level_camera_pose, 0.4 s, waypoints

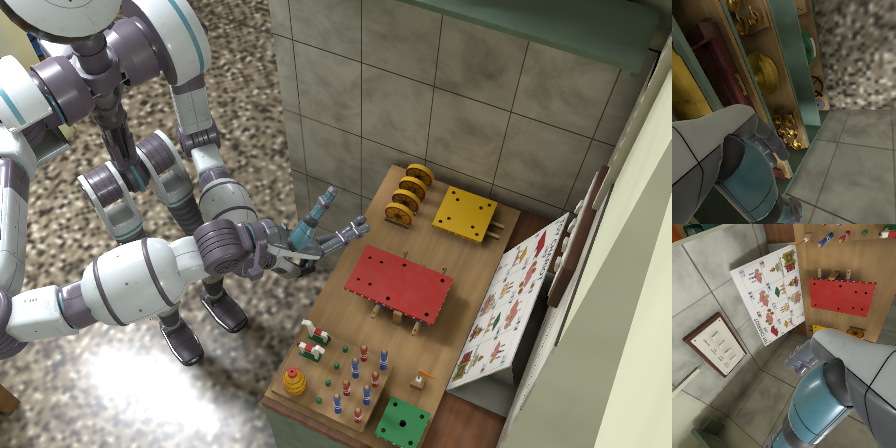R -16 1201 795, 81 -38 44, 39 92 7, 119, tips 21 -14 152, 30 130 154, 6 130 154. L -163 1875 1126, 36 34 87, -52 -70 49, 56, tips 22 -19 153, 30 -96 155, 6 -96 154. Base. Camera 2585, -3 84 54, 100 3 0
R496800449581462544539592507119t500500500i500500500m500500500 L459969531536534587448430549056t500500500i500500500m500500500 B500500500

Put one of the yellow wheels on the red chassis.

R495806447587451503535567565119
